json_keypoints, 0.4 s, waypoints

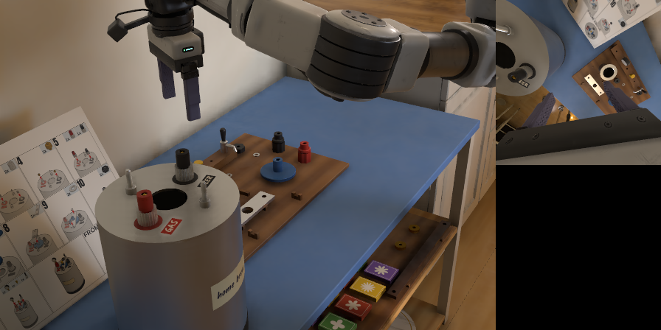R 719 163 333, 0 0 -100, 78 -62 0, 92. Base. Camera 215 1001 776, 36 -78 -51, -92 -39 -5
{"arm": {"points": [719.5, 162.9, 452.6, 675.4, 197.8, 332.7, 763.0, 128.4, 332.4]}, "base": [0.0, 0.0, 0.000]}

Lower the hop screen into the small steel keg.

{"arm": {"points": [769.0, 69.7, 346.6, 713.9, 83.8, 227.1, 822.3, 56.9, 226.1]}, "base": [-0.2, 0.1, 0.000]}
